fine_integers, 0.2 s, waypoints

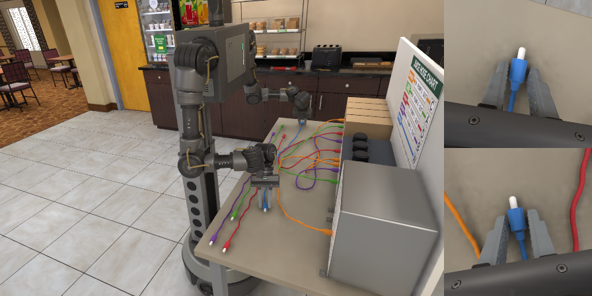R 344 -285 16, 13 -43 -89, -96 -29 0, 25. L 351 575 17, -1 45 -89, 100 2 0, 25. Base. Camera 561 -1073 715, -39 79 -47, 91 41 -7
34383,-28524,1555,22602,-16747,5449,2455,35056,57463,1707,-19413,-19727,-4634,2454,0,0,0

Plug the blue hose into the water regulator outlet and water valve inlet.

34406,-28529,1561,22613,-16757,5437,0,35066,57477,1692,-19435,-19726,-4630,0,17,0,-3
